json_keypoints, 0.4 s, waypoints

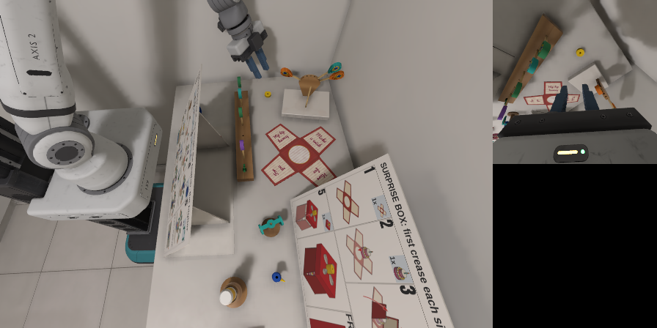R 521 289 143, 39 -18 -90, 64 76 12, 28. Camera 504 -273 636, -6 44 -90, 100 -1 -7
{"arm": {"points": [474.6, 310.2, 251.7, 505.8, 270.3, 140.3, 536.6, 306.7, 146.3]}}

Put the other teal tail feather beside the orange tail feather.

{"arm": {"points": [464.4, 287.9, 259.9, 465.2, 261.9, 140.3, 508.0, 283.2, 145.6]}}
